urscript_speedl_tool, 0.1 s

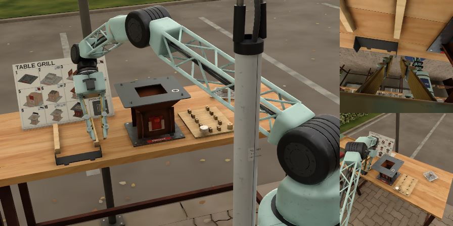R -319 776 1501, 17 78 -60, 96 -1 27, 30. Camera 852, -2 42 91, 100 5 0

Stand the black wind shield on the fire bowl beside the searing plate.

speedl(in_tool([0.011, 0.003, 0.011, -0.02, -0.03, -0.02]), a=5)
rq_move(211)
